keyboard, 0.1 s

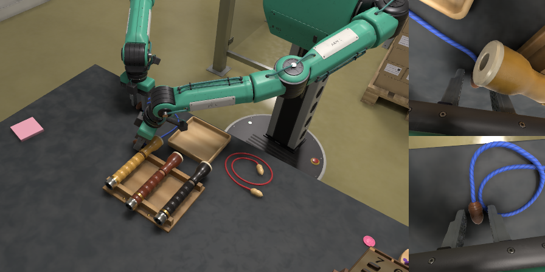R -167 864 963, 0 100 1, 89 0 -46, 33. L -142 865 785, -37 92 9, -24 0 -97, 37. Camera 883, 5 72 69, 100 -8 0

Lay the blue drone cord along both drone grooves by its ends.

R> x28 L> x33
